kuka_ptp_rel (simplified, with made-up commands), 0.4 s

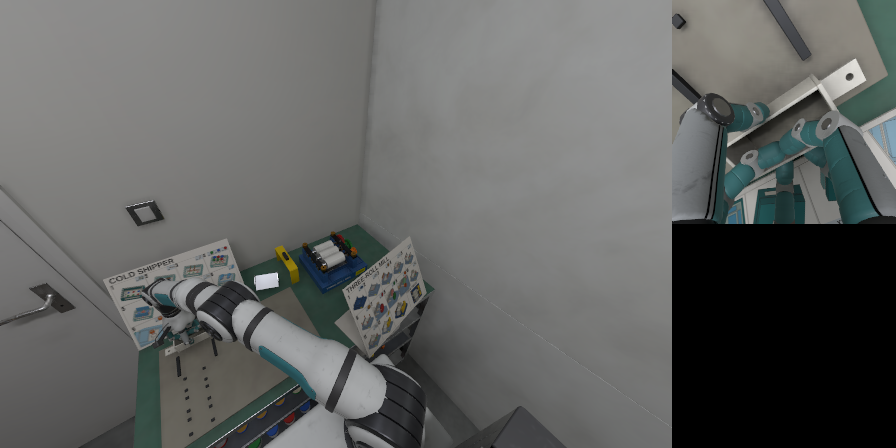R joints -30 74 45 0 61 30, 687 365 55, 0 1 -100, 100 -1 0, 44, tips 0 -35 147, 7 -2 134, 15 23 144, -15 23 144, -7 -2 134. Torso joints 745. Base. Camera 16 141 905, 67 -44 -60, -55 -83 0

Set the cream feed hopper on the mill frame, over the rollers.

PTP_REL {A1 -0.02, A2 -1.61, A3 1.01, A4 0.00, A5 0.59, A6 0.02}
GRIP(29.1)
SET_thumb({thumb_x 0.0, thumb_y -2.4, thumb_z 1.4})
SET_index({index_x 3.6, index_y -1.3, index_z 2.5})
SET_middle({middle_x 3.6, middle_y 3.1, middle_z 2.8})
SET_ring({ring_x -3.4, ring_y 2.1, ring_z 1.9})
SET_little({little_x -3.9, little_y -1.6, little_z 2.0})
